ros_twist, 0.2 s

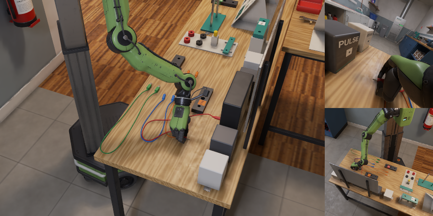R 209 -610 -1, 8 -21 -97, -65 -75 11, 0, tips 13 34 108, 19 54 110, 7 45 63, -10 43 56. Base. Camera -129 -1412 1042, 21 67 -71, 95 -30 0

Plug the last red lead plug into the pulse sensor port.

twist: {linear: {x: 0.000, y: 0.000, z: 0.000}, angular: {x: 0.00, y: 0.00, z: 0.00}}
gripper: {position: 0.001}
thumb: {thumb_x: -0.010, thumb_y: -0.040, thumb_z: 0.014}
index: {index_x: -0.005, index_y: 0.035, index_z: 0.015}
middle: {middle_x: 0.000, middle_y: 0.000, middle_z: 0.000}
ring: {ring_x: 0.000, ring_y: 0.000, ring_z: -0.009}
cmd_vel: {linear: {x: 0.000, y: 0.000}, angular: {z: 0.00}}
